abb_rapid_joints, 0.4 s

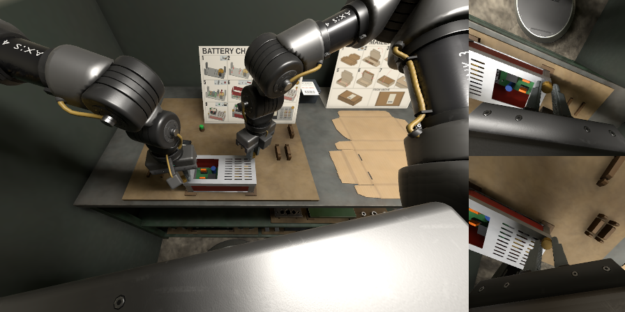R joints 115 19 -111 126 -66 11 166, 412 -132 115, 0 0 -100, 50 -87 0, 20. L joints 112 12 -104 132 -69 10 -152, 367 94 116, 0 0 -100, 3 100 0, 20. Torso joints 719. Base. Head -11 55. Camera 121 -14 544, 56 -11 -82, -19 -98 0
T_ROB_R: MoveAbsJ [114.5,18.7,-111.3,126.5,-65.8,11.2,166.0], vmax, fine, tool0;
T_ROB_R: g_MoveTo 20.2;
T_ROB_L: MoveAbsJ [112.1,12.2,-104.3,132.1,-68.6,9.9,-152.5], vmax, fine, tool0;
T_ROB_L: g_MoveTo 20.5;
Set_torso [718.8];
Set_base [0.0,0.0,0.0];
Set_head [-11.0,55.0];

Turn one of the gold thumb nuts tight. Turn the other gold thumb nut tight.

T_ROB_R: MoveAbsJ [114.4,18.8,-111.3,126.8,-65.8,11.0,166.2], vmax, fine, tool0;
T_ROB_R: g_MoveTo 35.2;
T_ROB_L: MoveAbsJ [112.0,12.2,-104.4,132.1,-68.6,9.8,-152.5], vmax, fine, tool0;
T_ROB_L: g_MoveTo 35.5;
